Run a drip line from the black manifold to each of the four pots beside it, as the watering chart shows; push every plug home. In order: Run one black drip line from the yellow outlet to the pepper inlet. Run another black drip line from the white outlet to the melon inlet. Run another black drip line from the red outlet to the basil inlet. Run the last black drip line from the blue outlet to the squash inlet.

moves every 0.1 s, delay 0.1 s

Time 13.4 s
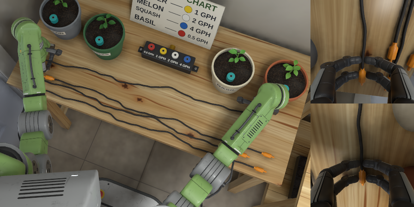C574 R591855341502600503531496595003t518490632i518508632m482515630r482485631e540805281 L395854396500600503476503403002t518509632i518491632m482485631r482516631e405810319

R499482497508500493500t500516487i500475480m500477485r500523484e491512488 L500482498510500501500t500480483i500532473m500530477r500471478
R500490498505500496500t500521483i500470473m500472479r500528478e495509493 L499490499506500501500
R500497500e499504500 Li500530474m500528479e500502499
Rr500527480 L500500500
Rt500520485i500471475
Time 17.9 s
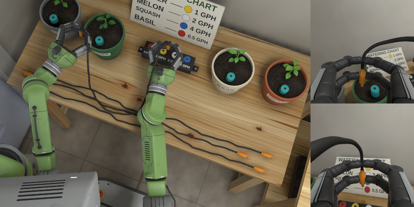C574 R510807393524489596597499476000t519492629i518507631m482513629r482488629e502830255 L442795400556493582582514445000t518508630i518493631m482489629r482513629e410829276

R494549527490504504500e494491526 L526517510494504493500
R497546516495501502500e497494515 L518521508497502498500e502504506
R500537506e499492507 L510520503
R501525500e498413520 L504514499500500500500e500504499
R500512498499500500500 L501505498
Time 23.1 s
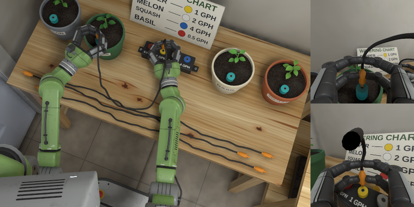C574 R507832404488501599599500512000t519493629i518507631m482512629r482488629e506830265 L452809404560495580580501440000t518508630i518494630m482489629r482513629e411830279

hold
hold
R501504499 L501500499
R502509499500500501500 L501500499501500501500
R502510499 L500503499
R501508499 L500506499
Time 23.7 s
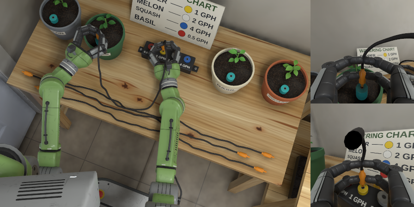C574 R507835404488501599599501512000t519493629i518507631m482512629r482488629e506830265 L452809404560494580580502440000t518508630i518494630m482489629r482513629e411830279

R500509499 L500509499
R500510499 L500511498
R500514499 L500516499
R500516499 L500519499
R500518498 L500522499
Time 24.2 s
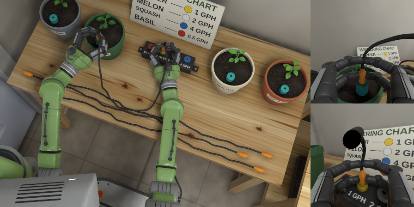C574 R507837404488500599599501512000t519493629i518507631m482512629r482488629e506830266 L452812404560493580580503440000t518508630i518494630m482489629r482513629e411831278

R500519498 L500521500r500472479
R500516499i500470474r500528479 L500522500
R500515499 L501520500
R500508499 L501511501
R500502500 L501502502
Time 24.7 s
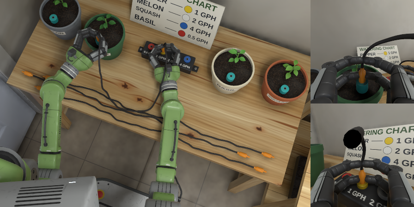C574 R507839404488499599599501512000t519493630i518507631m482512629r482488629e506830267 L452813403560492580580503440000t518508630i518494630m482489629r482512629e411831278

R500498500 L501498501
R500496499 L501497500
R500498499 L500499500
R500500499 L500501499
R500501499
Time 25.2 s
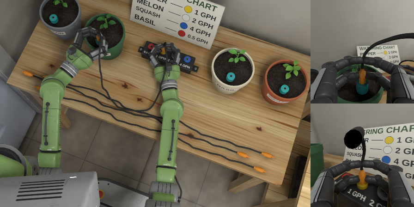C574 R507839404488501599599501512000t519493630i518507631m482512629r482488629e506831266 L452813404560495580580502440000t518508630i518494630m482489629r482513629e411831278

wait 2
Ri500471475 L500502500r500472480
R499501499t500512491i500478483m500479487r500521486 Lt500487490i500520484m500521487r500479487
Rt500500497i500495494m500493496r500507496 L501501499t500501496i500502495m500505496r500494496
R499499498t500491501i500509500m500504501r500496501 L500500499t500511500i500488500m500492501r500506501
R500499495t500490501i500511500m500506501r500495501 L498500496t500513501i500485501m500491501r500508501
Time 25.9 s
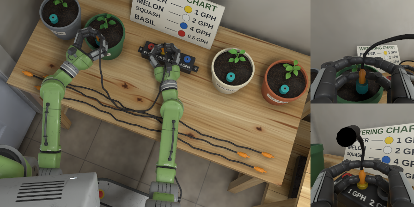C574 R507839404488501599599501512000t519491629i518507630m482513629r482487629e506831266 L452813404560495580580502440001t518510629i518493629m482488629r482513629e411831278

R500500491t500490502i500512500m500506501r500494502 L495500491t500513502i500485502m500490502r500509502
R501499486t500496501i500506500 L490499484t500505501i500494501m500495501r500505501
R502498484t499500500i500501500m500501500r500499500 L487498480t500499500m500499500r500501500
R501498489t500502500m500499500 L491498486t500498500m500501500r500499500
R500498496r500501500
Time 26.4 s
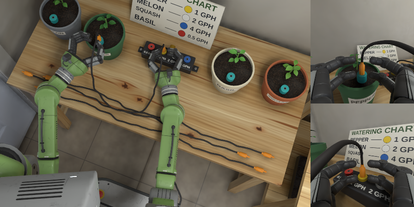C574 R508839399488501599599501512021t518482631i518518630m482519630r482482631e506832261 L447813397560495580580502440026t518521631i518479631m482479631r482521630e410831272

hold
hold
hold
hold
R500498498 L499499497
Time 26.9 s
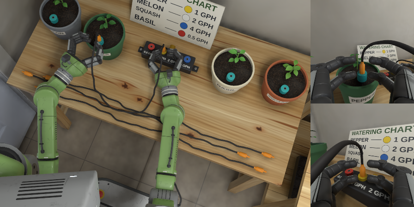C574 R508839399488501599599501512019t519483631i518518630m482518630r482482631e506832260 L447813397560495580580502440025t518521631i518479631m482480630r482521630e410831271

hold
hold
hold
R501499497t500504500i500495500m500495500r500505500 L498499497
R501499496 L496499493
R500499495t500504500i500495500m500495500r500505500 L494499491
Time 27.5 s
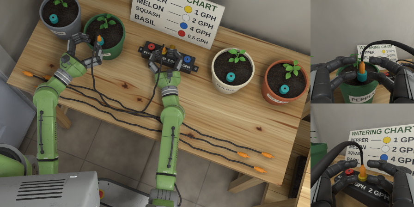C574 R508838399488501599599501512017t519484631i518517630m482517630r482483631e506832260 L447813397560495580580502440025t518521631i518479631m482480630r482521630e410831271

R501499494t500503500i500495500m500495500r500505500 L494499491
R503499489501500499500t500503500i500495500m500495500r500505500 L493499490
R505499485501500497500t500504500i500495500m500495500r500505500 L491498489
R507498482501500493500t500504500i500495500m500495500r500505500 L485498489500499501500
R508496481502501488500t500504500i500495500m500495500r500505500 L481497490501497502500
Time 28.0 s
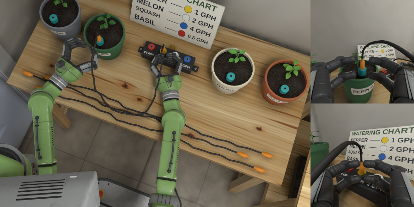C574 R509839394488501599599499512003t519490631i518509630m482509630r482491631e505833255 L443813392560495580580502440025t518521631i518479631m482480631r482521630e411831266

R508495481504502484500t500504500 L481498493502496507500
R508492483505502480500t500502498i500497498m500496498r500504497 L482498496503495512500
R508488487505502477500t500504497i500493496m500492496r500508495 L482498498503496515500
R508484491506501475500t500510492i500484489m500483488r500517488 L481498499503497518500
R507479493506501473500t500517487i500475480m500475479r500526479 L479498500503497520500
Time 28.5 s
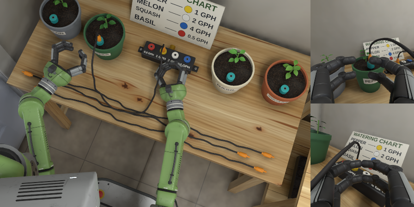C574 R513835385491498600594466508000t519493631i518505630m482506631r482494631e505835247 L433812389555501584582517446025t518521631i518479631m482480631r482521630e412830263

R507475494506501472500t500519484i500473475m500471474r500529474 L478498500503498522500
R507465493507499475500i500473476 L478498498501499524500
R508454491506497479500t499518485m500472475 L478499497500499524500
R508445486503496488500 L481500497500499522500
R507443480499495495500 L484500497500500521500
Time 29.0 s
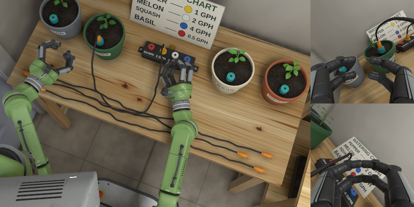C574 R517818381487492599568426502000t519495629i518504630m482505630r482495630e505835246 L421812389548519586569552450025t518521631i518479631m482480631r482521630e412829267

R504450475499497492500 L485500497499500519500
R501462472500500487500 L487500497498500517500
R498474470501501486500t501516487i500475479m500474478r500526478 L489501497498500515500
R496483471502501489500t501512490i500480484m500479483r500521483 L491500497498500512500
R497491481t500508493i500486489m500485488r500516488 L495499498499500507500
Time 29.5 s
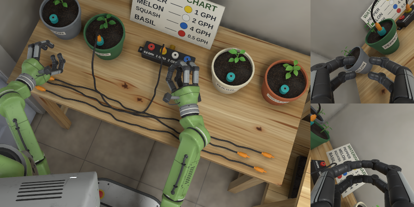C574 R519795368483495598552415505000t518495629i518504630m482505630r482495630e505834243 L413813388539536585548571448025t518521631i518479631m482480631r482521630e411828271

R499497493t500504496i500492494m500491493r500510493
R500499499500500500500t500500499i500498498m500497497r500503497
Rt500498500i500502500m500500499r500500499
Rt500498500m500500499r500500499
hold
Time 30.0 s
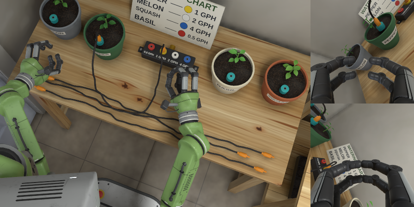C574 R518793364484495599548412504000t519492629i518505629m482506630r482494630e504834239 L411814388537539585543574448025t518521631i518479631m482480631r482521630e411828272

Rt500503498i500495497m500494496r500506496
R506499494500502498500t500512492i500484488m500484487r500516487 L498500498499500502500
R517499485499505495500t500518486i500476478m500476478r500524477 L495502495498500505500
R530497476496508491500t500513490i500481484m500480484r500520483 L493503493498500507500
R540496470494511488500t500508494i500486489m500486490r500514489 L492503493498500509500
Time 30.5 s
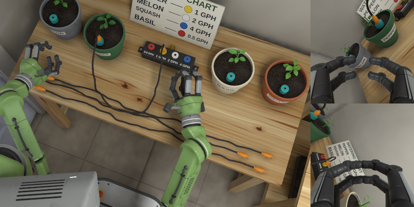C574 R523793360488498599544410503000t519494628i518504628m482506627r482495628e503834238 L410814386535542584539575446025t518521631i518479631m482480631r482521630e411828272

R547498469492514485500t500504497i500491494m500491494r500509494 L492504493497500511500
R552499470489515482500t500500499i500497498m500497498r500503498e503500504 L492504493496501513500
R555499472486515481500t500496501i500503501m500503501r500497501e509500511 L492505494496502514500
R555500473484515482500t500497501e513498515 L492505494495502515500
R552502472483515484500m500502501e515496514 L493506494494502515500
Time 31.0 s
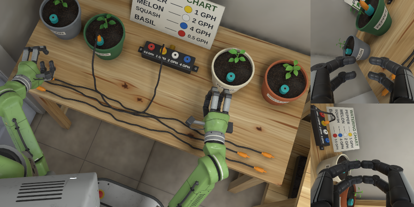C574 R551793344515516598516402514000t519491628i518505628m482507628r482493628e503833238 L405817383525554580521578441025t518521631i518479631m482480631r482521630e410827273

R549504469481515485500t500497502i500505502m500506502r500495502e516496514 L493506494494502515500
R546506465479515486500t500500502i500501502m500502502r500498502 L493506495494502514500
R542508462478514488500t500502502r500500502 L494507495494503514500
R539512460477514491500m500499501 L494507495493503514500
R538517459476514494500t500504500i500498500m500498500r500503500 L494507495492503514500
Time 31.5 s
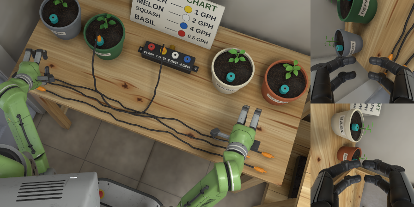C574 R578798323547545576500414551001t519491631i518508630m482511630r482491631e512831245 L401822380511569572494572431025t518521631i518479631m482480631r482521630e409826276

R535521462475513498500t500504499i500498500m500497500r500504499 L495509496492503514500
R531524470475511503500i500498500m500497500 L496511496492503513500
R528528478475509508500i500498500m500497500r500502500 L496510496492503511500
R525534483476507512500t500500499i500499499m500500499r500500499 L497509497491503510500
R520540487482504512500t500501498i500497498m500498498r500502498 L497509498491502508500
